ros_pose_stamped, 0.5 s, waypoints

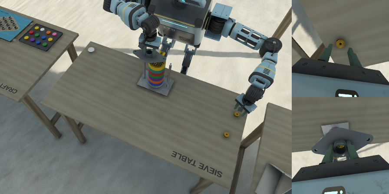R 474 -37 311, 0 -1 -100, 11 -99 1, 39. L 450 564 51, 0 0 -100, -53 -85 0, 49. Base. Camera 1266 298 1241, -48 -21 -85, -42 91 1
right_pose: {position: {x: 0.4738, y: -0.0371, z: 0.3108}, orientation: {x: 0.999, y: 0.054, z: -0.002, w: 0.003}}
right_gripper: {position: 0.0393}
left_pose: {position: {x: 0.4497, y: 0.5636, z: 0.0515}, orientation: {x: 0.961, y: -0.278, z: -0.001, w: 0.001}}
left_gripper: {position: 0.0491}
base: {forward: 0.0000, left: 0.0000, turn_left: 0.000}

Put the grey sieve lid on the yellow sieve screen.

right_pose: {position: {x: 0.4427, y: 0.0008, z: 0.3006}, orientation: {x: 1.000, y: 0.003, z: -0.002, w: 0.000}}
right_gripper: {position: 0.0293}
left_pose: {position: {x: 0.4497, y: 0.5634, z: 0.0515}, orientation: {x: 0.961, y: -0.278, z: -0.001, w: 0.001}}
